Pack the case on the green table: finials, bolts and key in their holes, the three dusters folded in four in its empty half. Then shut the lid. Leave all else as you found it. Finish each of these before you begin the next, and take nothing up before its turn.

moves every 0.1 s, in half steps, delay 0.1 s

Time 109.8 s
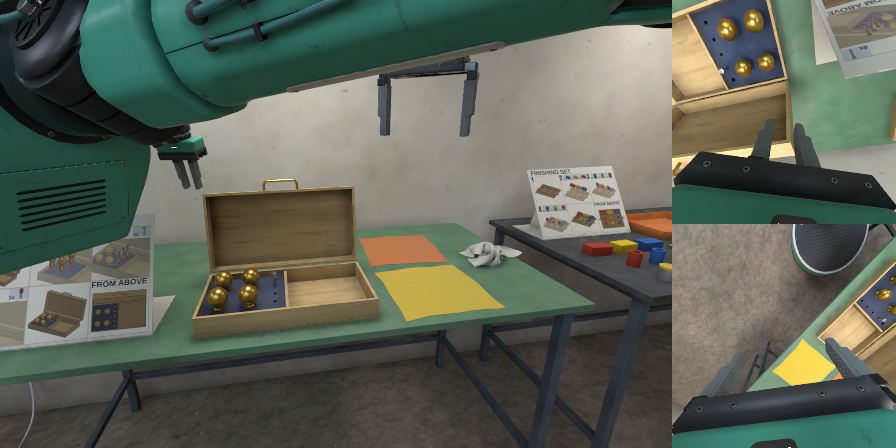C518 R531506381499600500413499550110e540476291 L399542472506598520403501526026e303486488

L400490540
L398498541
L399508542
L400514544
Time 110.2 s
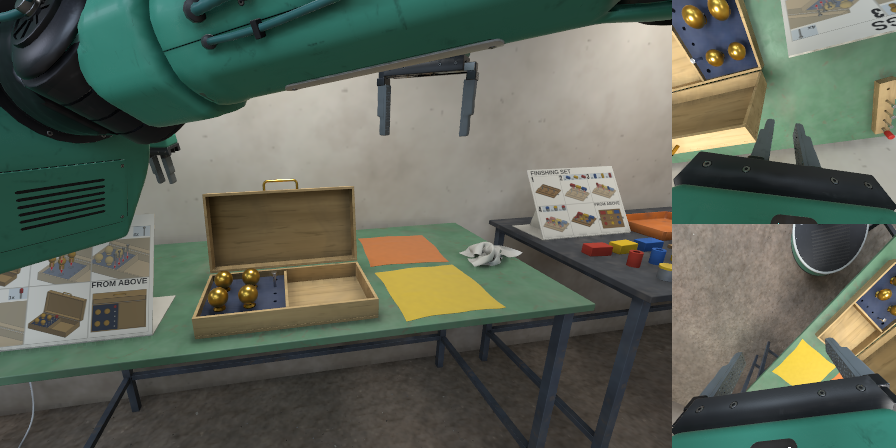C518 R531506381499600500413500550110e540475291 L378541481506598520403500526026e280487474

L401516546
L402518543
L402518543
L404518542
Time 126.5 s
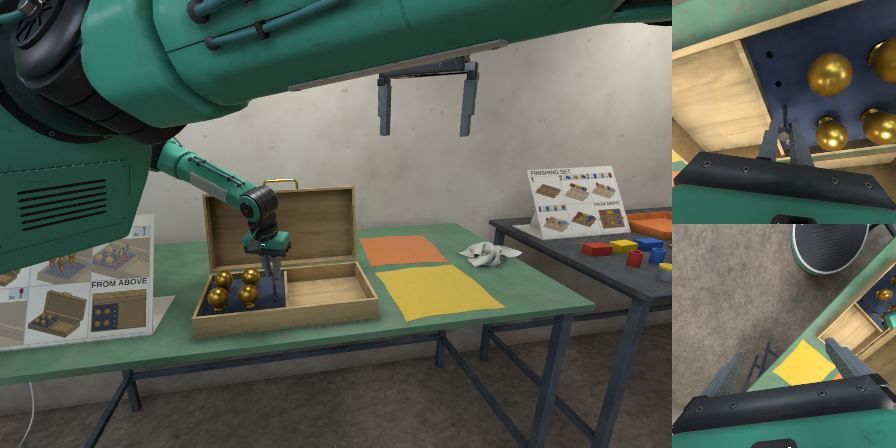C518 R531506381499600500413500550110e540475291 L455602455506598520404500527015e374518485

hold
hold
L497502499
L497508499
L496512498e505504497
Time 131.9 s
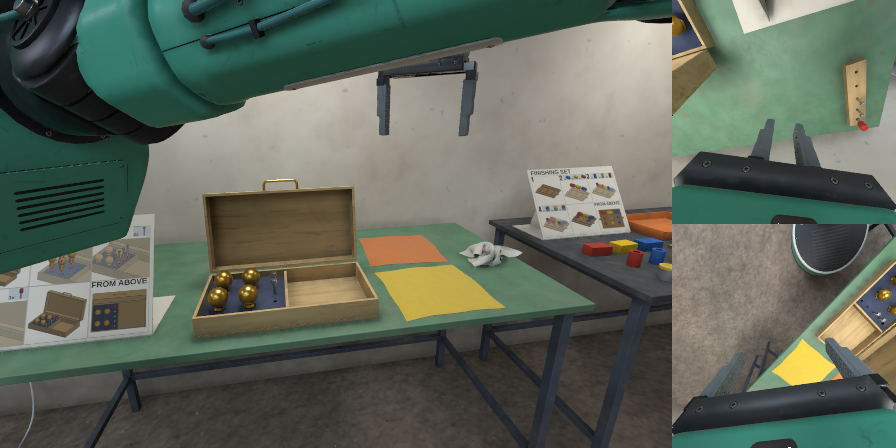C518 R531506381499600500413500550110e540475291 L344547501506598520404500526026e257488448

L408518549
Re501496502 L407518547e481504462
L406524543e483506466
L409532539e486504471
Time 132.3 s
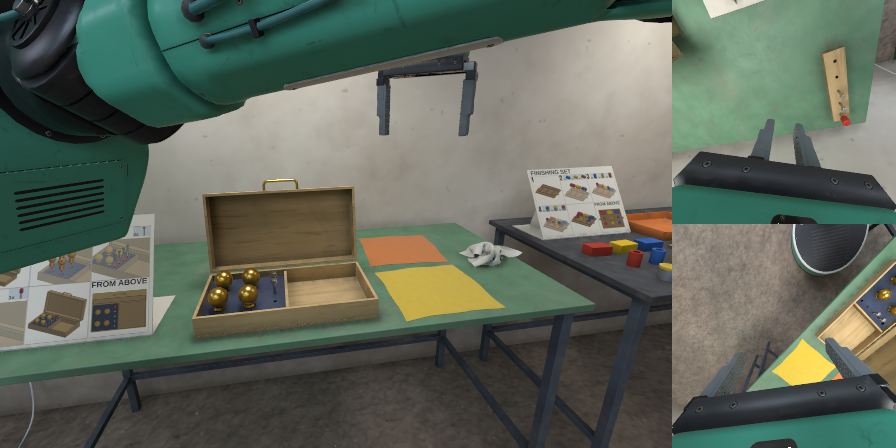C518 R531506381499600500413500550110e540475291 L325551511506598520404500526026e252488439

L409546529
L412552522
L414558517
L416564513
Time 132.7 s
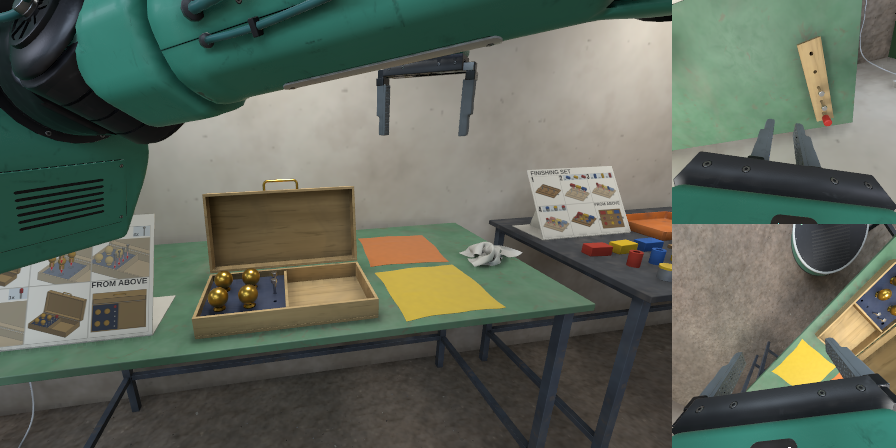C518 R531506381499600500413500550110e540475291 L307561518506598520404500526026e249487433

L420566512
L426570514
L441580516
L459588517
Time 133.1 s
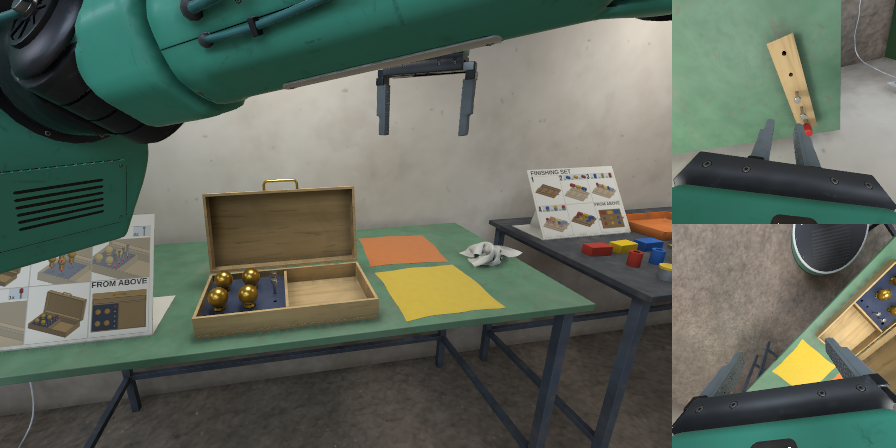C518 R531506381499600500413500550110e540475291 L290576521506598520403501526026e250487434

L480588517
L494580516501500502500
L503564512
L504544507
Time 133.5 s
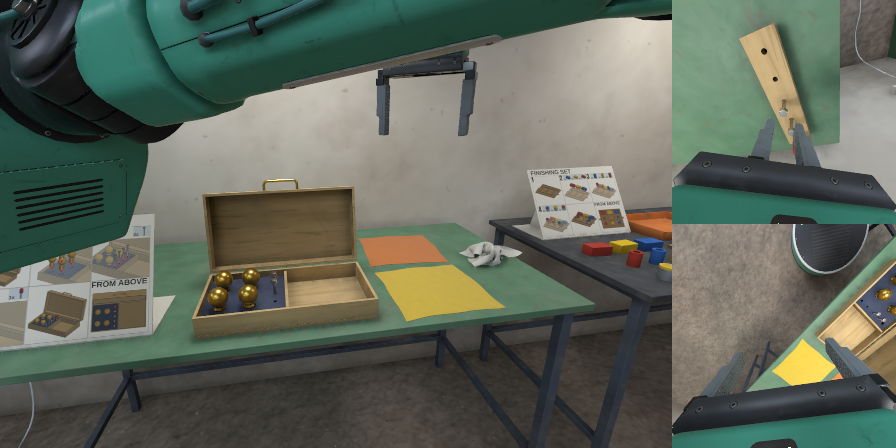C518 R531506382499600500413500550110e540475291 L286594525506598520403500526026e254489444

L501522502
L499506498
hold
hold
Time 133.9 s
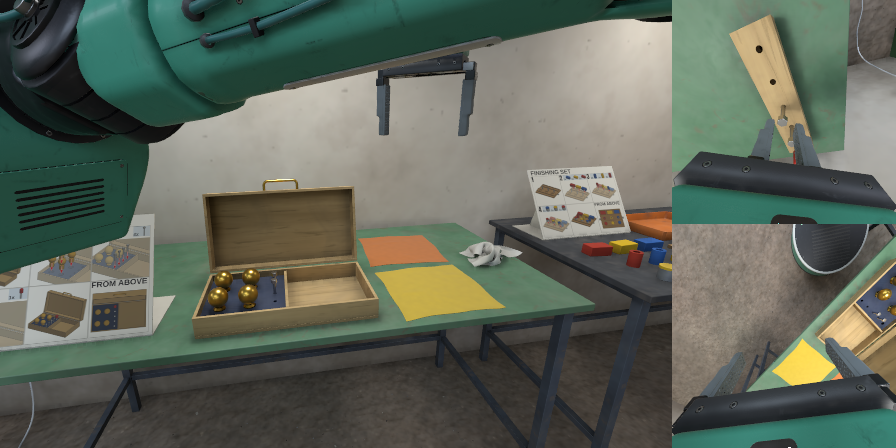C518 R531506381499600500413500550110e540475291 L287599526505598520403500526026e256489446

hold
hold
L503498498
hold
hold
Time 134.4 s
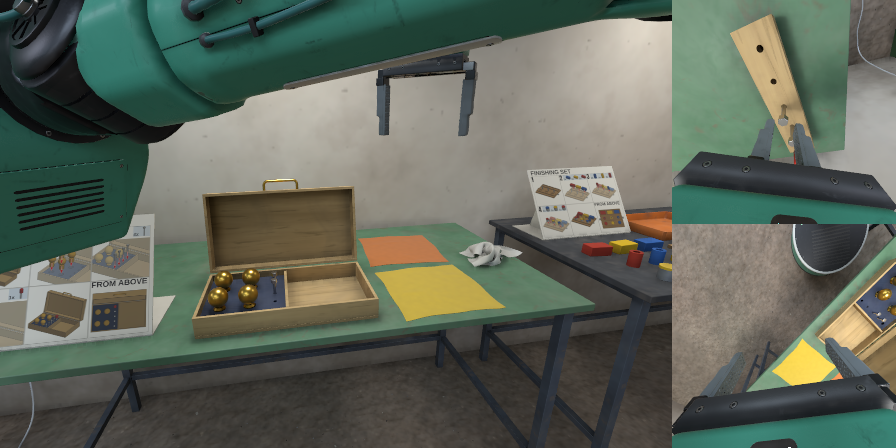C518 R531506381499600500413500550110e540475291 L287599526505598520403500526026e256489446

hold
L502502499
L500510500
L501518502
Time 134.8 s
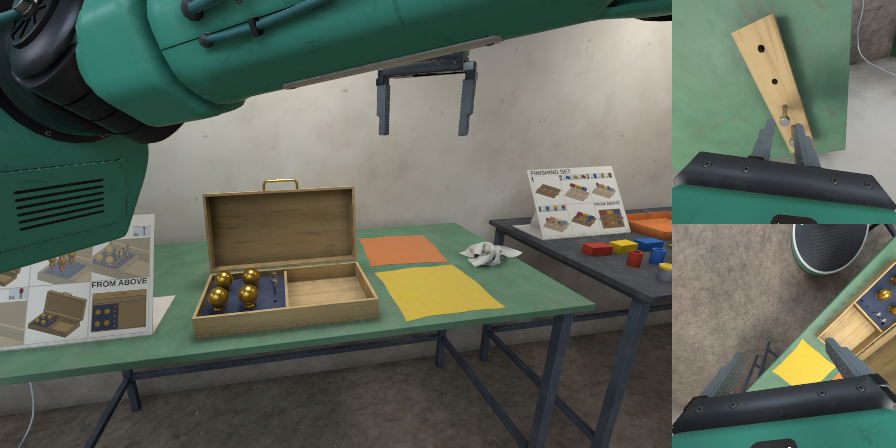C518 R531506381499600500413500550110e540475291 L287600526505598520403500526026e256490447

L500524504
L500526504
L499526503
L498520501
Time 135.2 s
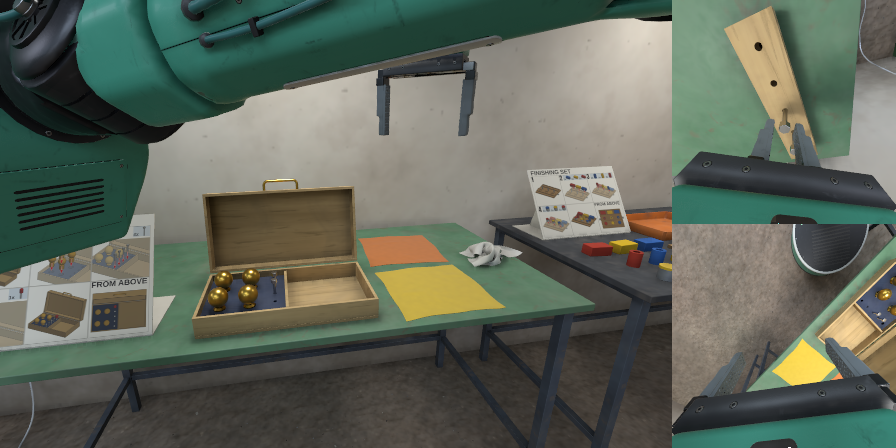C518 R531506382499600500413500550110e540475291 L288606527505598520403500526026e259491451

L500514500
hold
hold
L500498500
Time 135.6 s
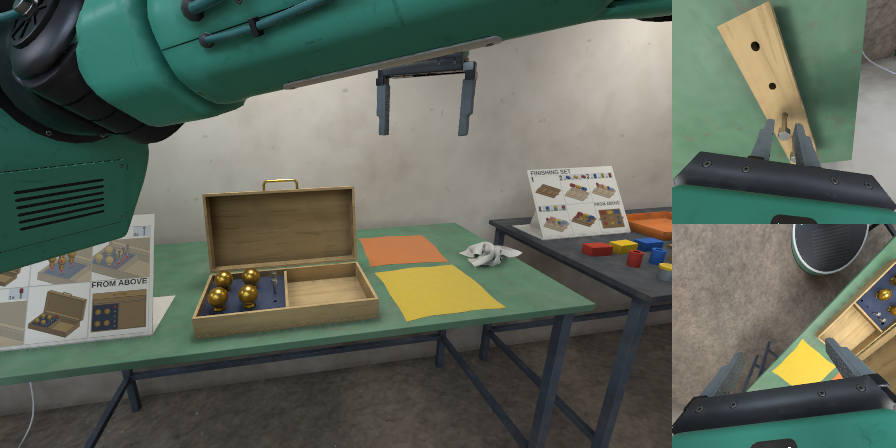C518 R531506381499600500413500550110e540475291 L288608527505598520403500526026e259492452

hold
L499498498500500500493
hold
hold
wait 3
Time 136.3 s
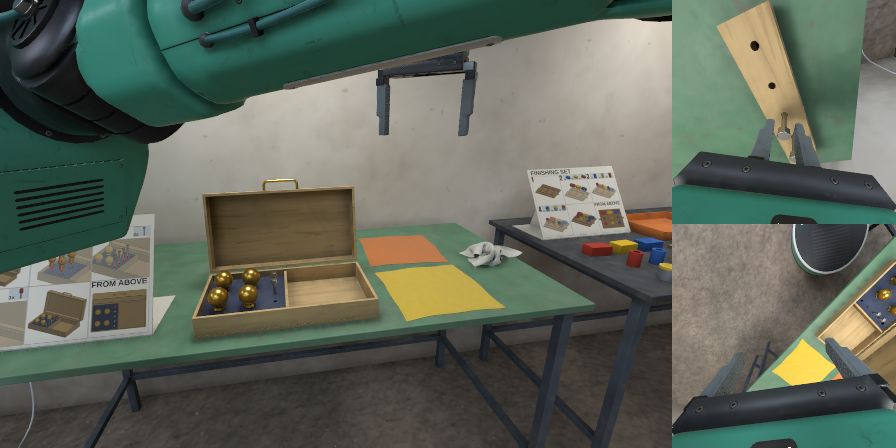C518 R531506381499600500413500550110e540475291 L287608527505598520403500526019e260492452

L501498497500500500493
hold
L501498497500500500494
hold
L500498500500500500494
hold
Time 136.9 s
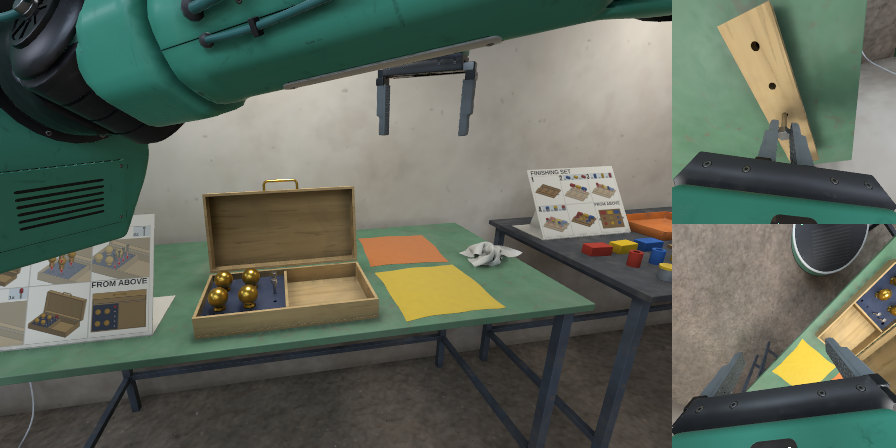C518 R531506381499600500413500550110e540475291 L288608527505598520403500526015e260492452

hold
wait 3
L498498497
hold
hold
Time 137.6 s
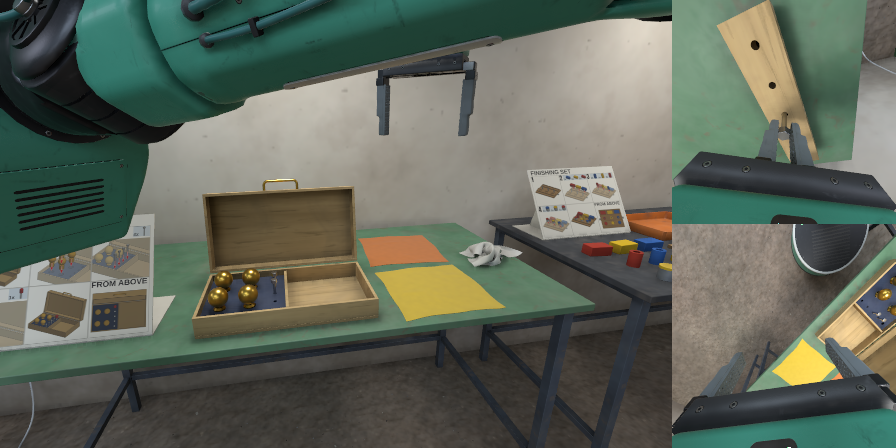C518 R531506381499600500413500550110e540475291 L287608527505598520403500526015e260492452

hold
L501484497
L501464497
L498442497
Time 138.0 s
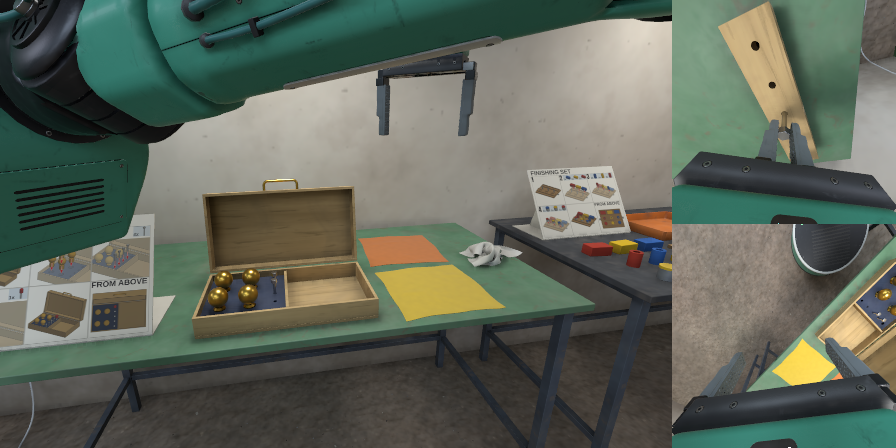C518 R531506382499600500413500550110e540475291 L287605527505598520403500526015e258491450

L500426496
L504414495
Re501496502 L512408493e476496458
L526408488
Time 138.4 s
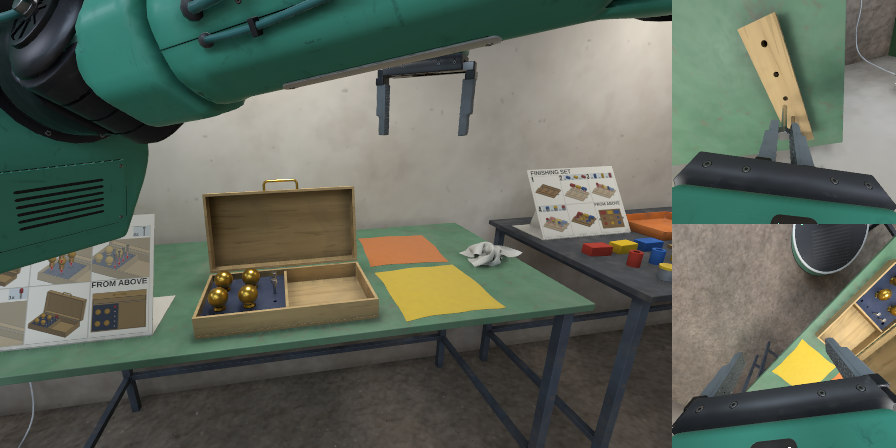C518 R531506381499600500413500550110e540475291 L288588527505598520403500526015e253488442

L540412484
L552422477
L562428475
L566432473
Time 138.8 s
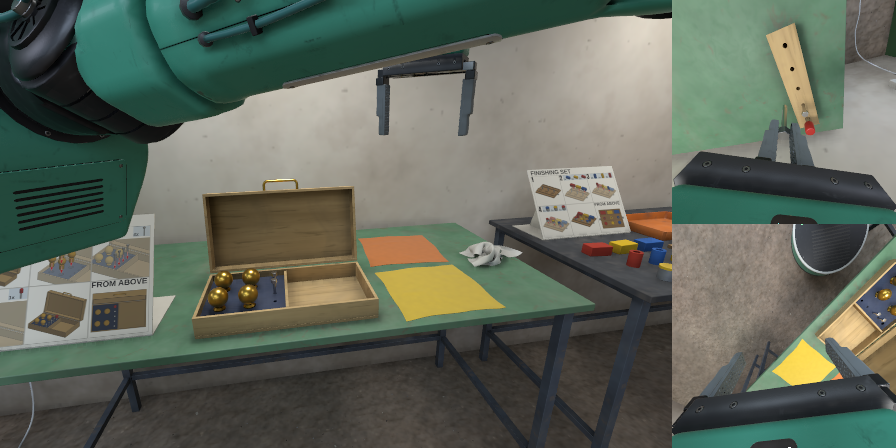C518 R531506381499600500413500550110e540475291 L298572523505598520403500526015e251488436

L566432473
L566434473
L567434472
L571440470
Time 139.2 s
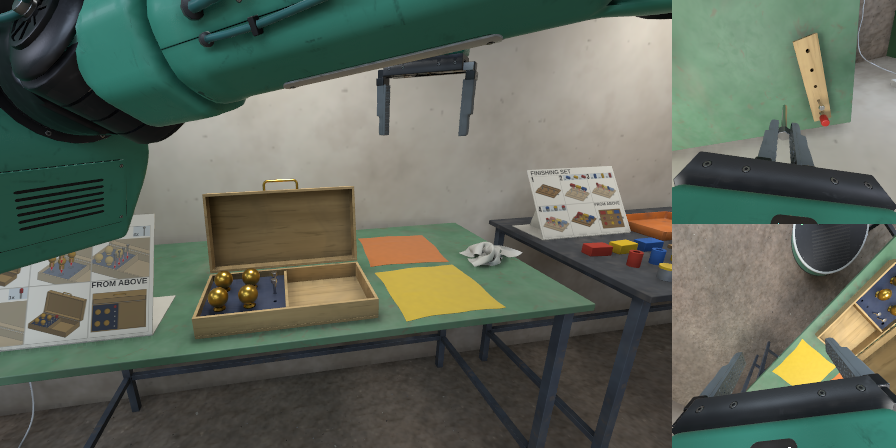C518 R531506381499600500413500550110e540475291 L312558517505598520403499526015e251488436

L575446465
L578458458
L580466454
L582474453
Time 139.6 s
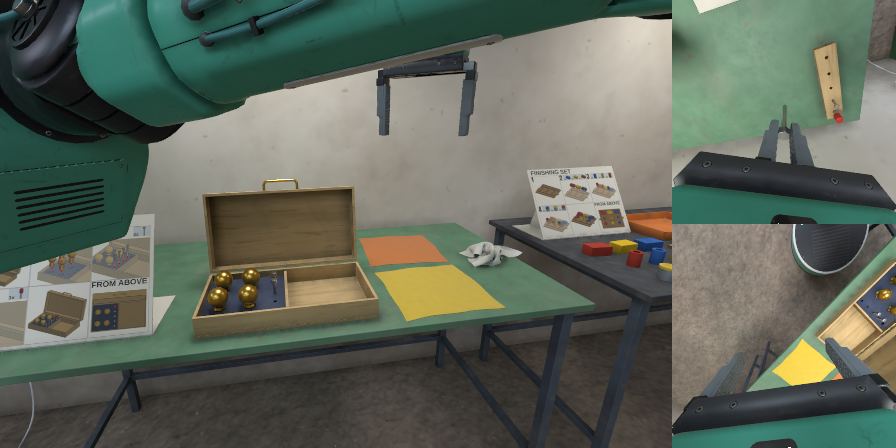C518 R531506381499600500413500550110e540475291 L328549509505598520403499526015e253488441

L581480451
L582482450
L582482450
L583480452
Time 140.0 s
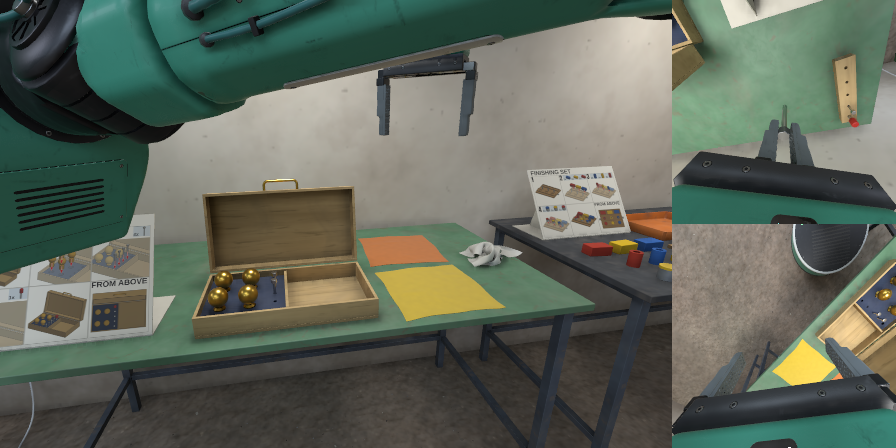C518 R531506381499600500413500550110e540475291 L345545500505598520403499526015e258488450

L583480452e543494560
Re499494498 L582482450e549490563
L584482449e556488566
L582482450e562488568
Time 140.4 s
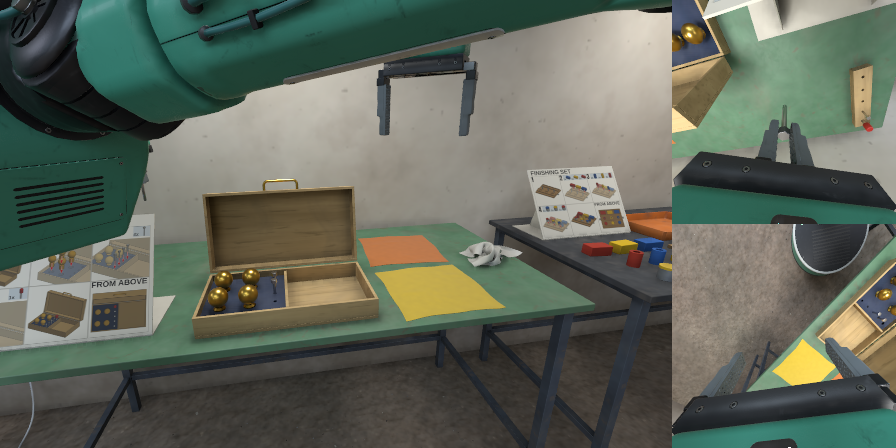C518 R531506381499600500413500550110e540475291 L363541490505598520403500526015e268486463

L582480450
L583482448
L583484448
L583492448
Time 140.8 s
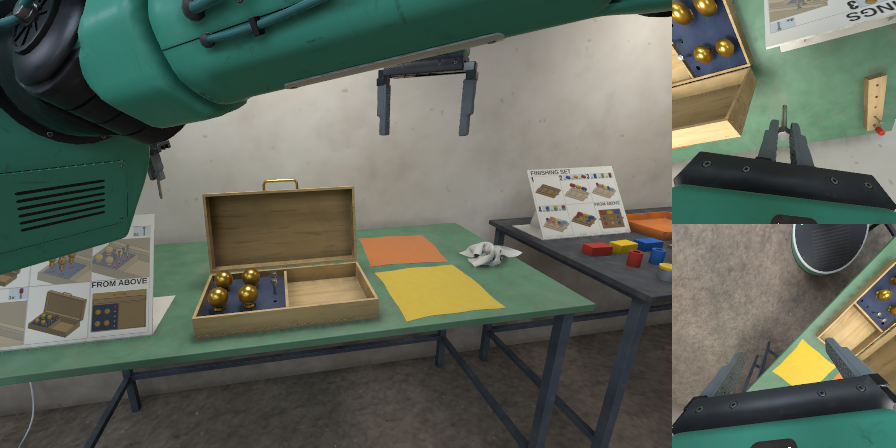C518 R531506381499600500413500550110e540475291 L380538479505598520403499526015e285483477

L581498449
L580506447501500497500e604494552
L580510447e605494547
L579516445e616500541
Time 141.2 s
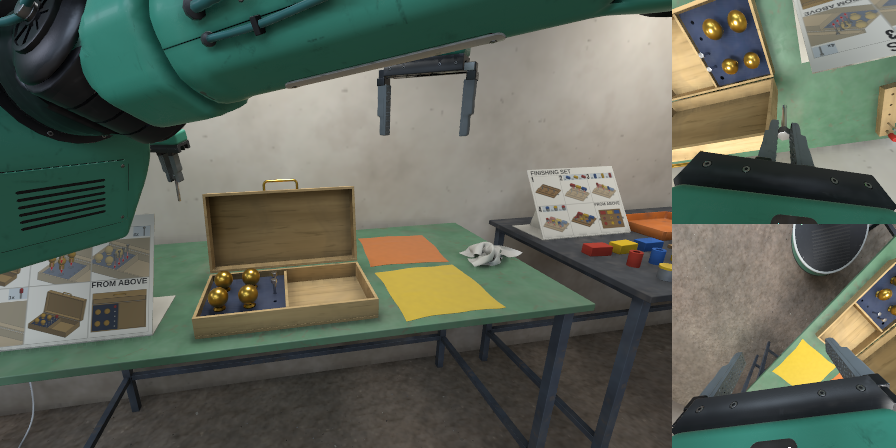C518 R531506381499600500413500550110e540474291 L397539469505598520403500526015e307482489

L579518445e617506535
L579518445e617506528
L577518446e616506519
L577518446
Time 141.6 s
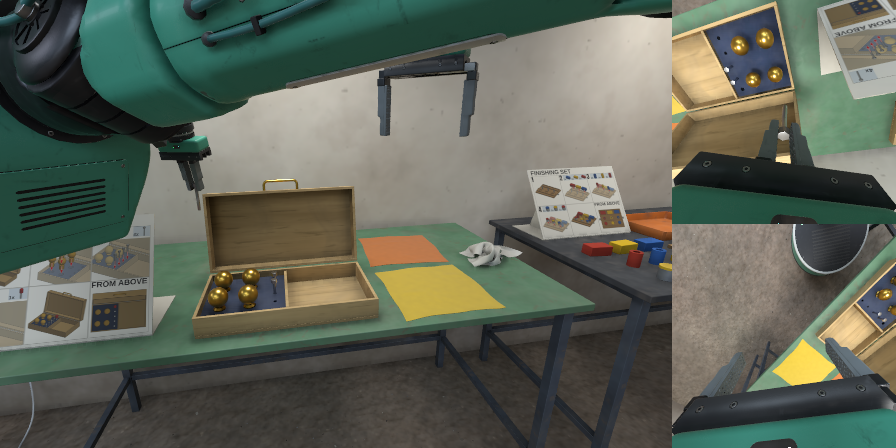C518 R531506381499600500413500550110e540475291 L414543458505598520403500526015e332483495

L577516446
L577516446
L577518449
L576526452
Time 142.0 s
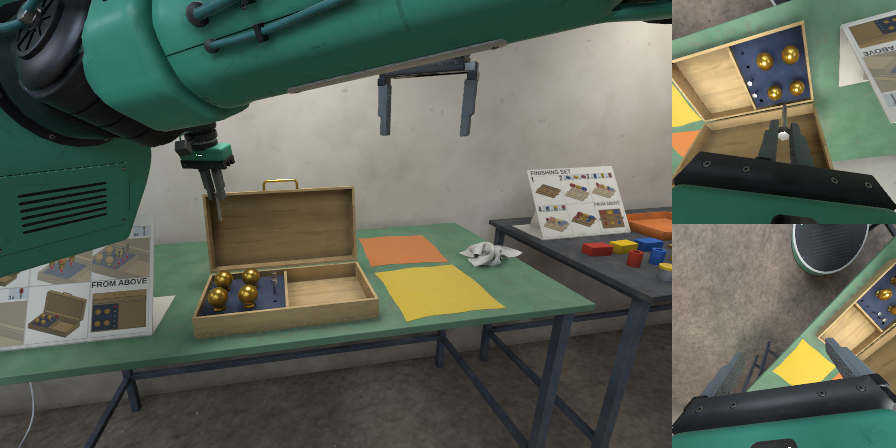C518 R531506381499600500413500550110e540475291 L430547447505598520403500526015e356486494

Re501494502 L575536457e594522481
L568550469
L562564482
L552576496
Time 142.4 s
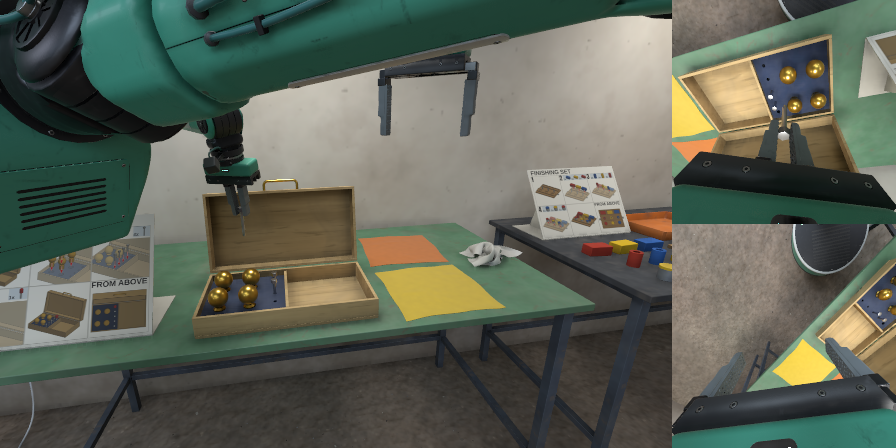C518 R531506381499600500413500550110e540475291 L445557441505598520403500526015e373492490

L544582506
L538584511e528544485
L535586511
L525588510
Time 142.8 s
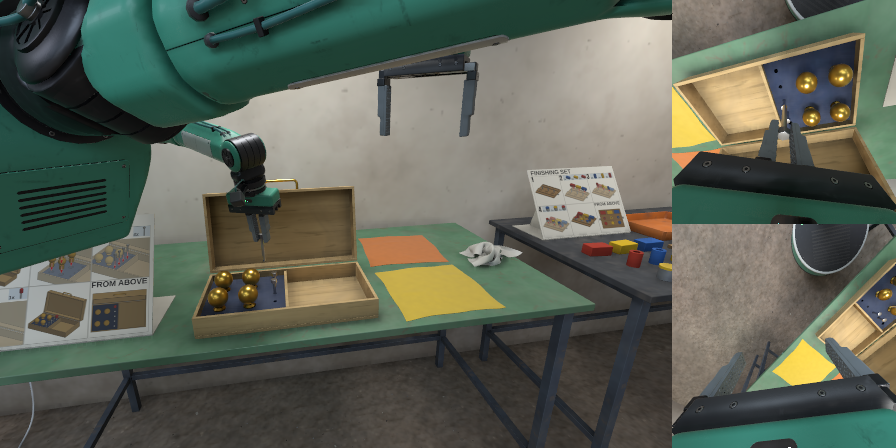C518 R531506381499600500413500550110e540475291 L455575442505598520403500526015e380502487

L514592510
L502588511
L495578508e502538489
L496560505e504528491
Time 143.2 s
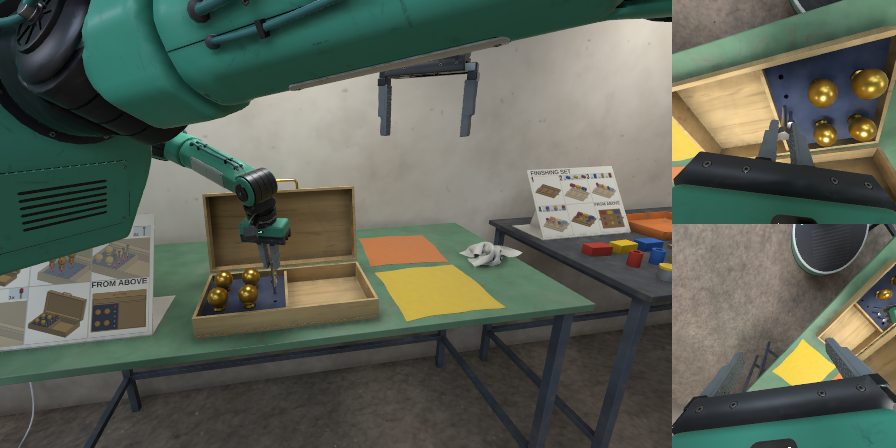C518 R531506381499600500413500550110e540475291 L457593444505598520403500526015e381512484

L497542502
L496522498
L497506499
hold
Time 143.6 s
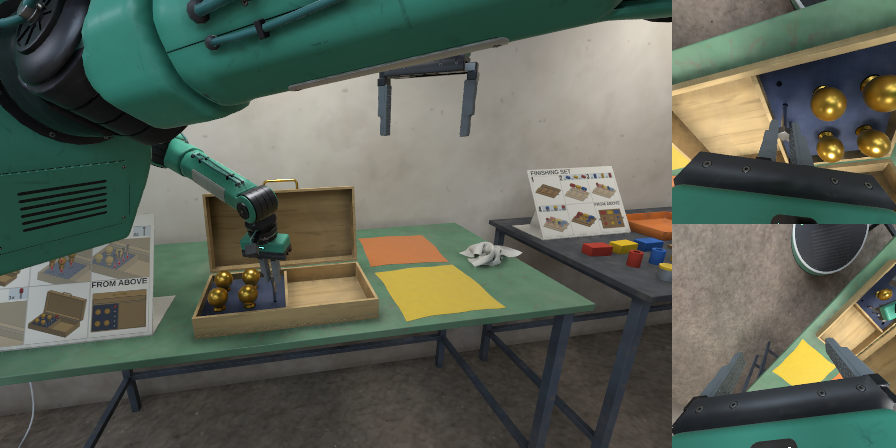C518 R531506381499600500413500550110e540475291 L457599444506598520403500526015e381516483

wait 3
L496496500
hold
L496498500
hold
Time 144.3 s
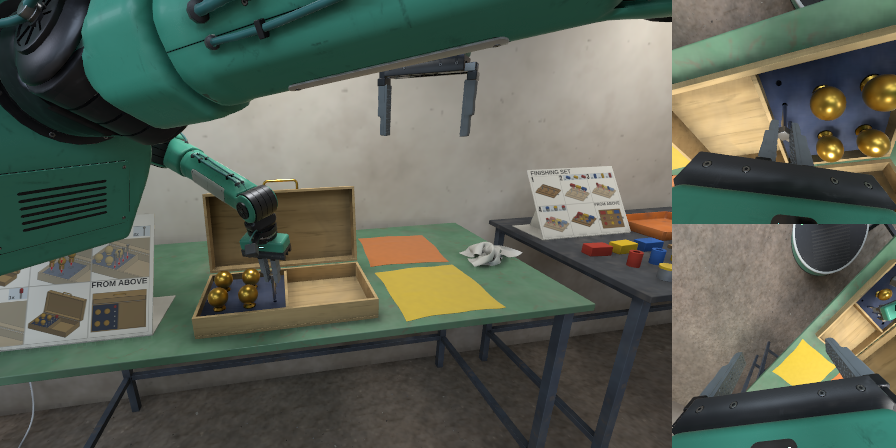C518 R531506381499600500413500550110e540475291 L457599444506598520403500526015e381515483

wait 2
L497500499
L498502501
L498502501
L498502501
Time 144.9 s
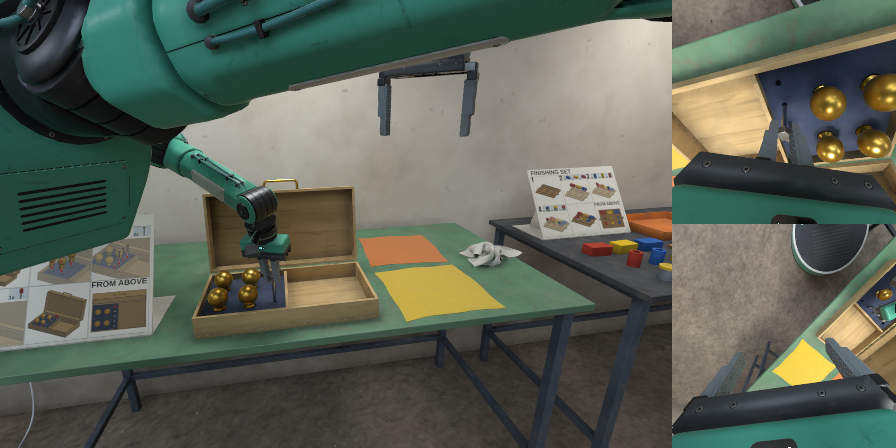C518 R531506381499600500413500550110e540475291 L457600444506598520403500526015e381516483

hold
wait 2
L498500497
hold
hold
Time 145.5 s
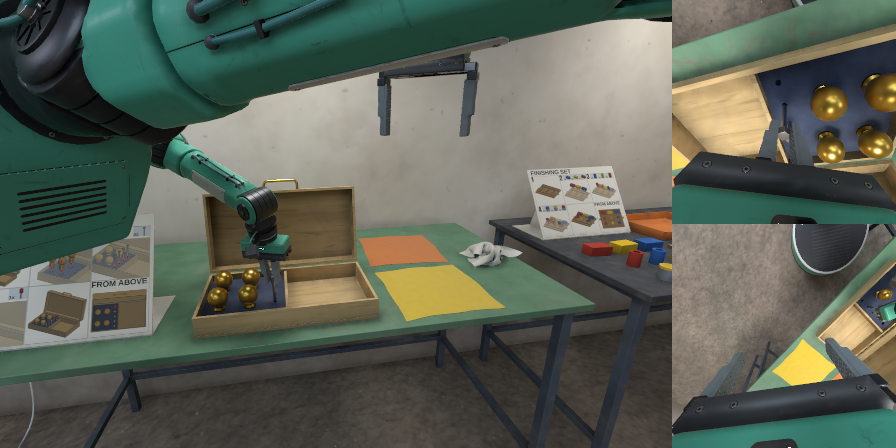C518 R531506381499600500413500550110e540475291 L457600444506598520403500526015e381516483

hold
L496496500
L496496500501502502500
hold
hold
